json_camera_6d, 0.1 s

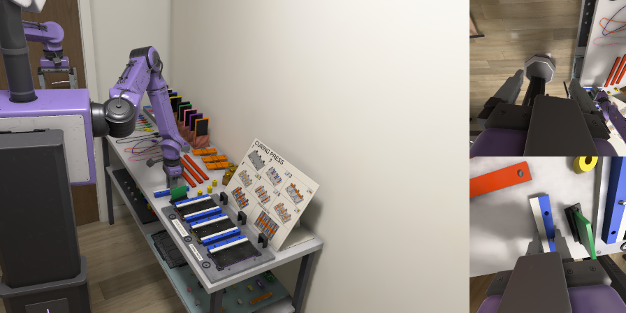R -265 135 1611, -9 88 48, 47 46 -76, 28. L -690 -264 1503, -9 87 48, 94 -8 32, 94. Base. Camera 923, 9 -87 -48
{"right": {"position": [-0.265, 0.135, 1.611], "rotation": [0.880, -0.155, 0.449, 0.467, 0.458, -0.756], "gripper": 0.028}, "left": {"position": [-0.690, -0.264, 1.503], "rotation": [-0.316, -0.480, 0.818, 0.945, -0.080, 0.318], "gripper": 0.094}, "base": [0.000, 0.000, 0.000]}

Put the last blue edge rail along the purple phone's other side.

{"right": {"position": [-0.261, 0.100, 1.592], "rotation": [0.867, -0.167, 0.469, 0.490, 0.454, -0.744], "gripper": 0.001}, "left": {"position": [-0.690, -0.264, 1.503], "rotation": [-0.316, -0.480, 0.818, 0.945, -0.081, 0.318], "gripper": 0.094}, "base": [0.000, 0.000, 0.000]}
